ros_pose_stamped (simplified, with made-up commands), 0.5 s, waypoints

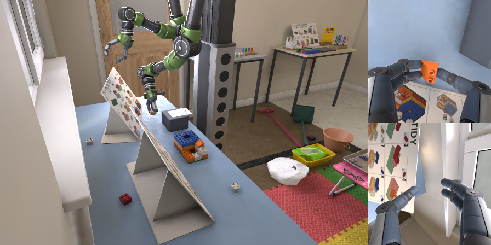R 410 -171 342, 70 9 -70, 71 -3 70, 46, tips 0 -32 146, 12 31 147, -12 32 147. L 243 -29 31, -3 5 -100, 4 100 5, 23, tips 0 19 126, 12 -21 131, -12 -21 131. Base. Camera 629 1199 660, -38 -80 -47, -91 42 1
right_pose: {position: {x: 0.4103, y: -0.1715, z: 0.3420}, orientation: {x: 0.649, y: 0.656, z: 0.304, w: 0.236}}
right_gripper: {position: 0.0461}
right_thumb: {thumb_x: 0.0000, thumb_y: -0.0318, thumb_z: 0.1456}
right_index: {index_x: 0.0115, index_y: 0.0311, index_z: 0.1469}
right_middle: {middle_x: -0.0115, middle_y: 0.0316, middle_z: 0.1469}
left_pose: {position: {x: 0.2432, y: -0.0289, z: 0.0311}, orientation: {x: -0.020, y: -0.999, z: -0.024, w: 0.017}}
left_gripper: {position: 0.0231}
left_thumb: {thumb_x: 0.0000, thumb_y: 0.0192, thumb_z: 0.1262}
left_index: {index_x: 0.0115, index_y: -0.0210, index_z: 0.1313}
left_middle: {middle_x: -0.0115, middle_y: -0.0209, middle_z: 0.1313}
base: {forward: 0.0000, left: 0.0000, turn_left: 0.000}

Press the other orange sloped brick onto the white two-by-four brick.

right_pose: {position: {x: 0.4098, y: -0.1692, z: 0.3424}, orientation: {x: 0.649, y: 0.656, z: 0.303, w: 0.236}}
right_thumb: {thumb_x: 0.0000, thumb_y: -0.0320, thumb_z: 0.1456}
right_index: {index_x: 0.0115, index_y: 0.0316, index_z: 0.1469}
right_middle: {middle_x: -0.0115, middle_y: 0.0313, middle_z: 0.1469}
left_pose: {position: {x: 0.2686, y: 0.1212, z: 0.0663}, orientation: {x: 0.059, y: -0.998, z: 0.029, w: -0.014}}
left_gripper: {position: 0.0083}
left_thumb: {thumb_x: 0.0000, thumb_y: 0.0106, thumb_z: 0.1229}
left_index: {index_x: 0.0115, index_y: -0.0097, index_z: 0.1248}
left_middle: {middle_x: -0.0115, middle_y: -0.0082, middle_z: 0.1246}
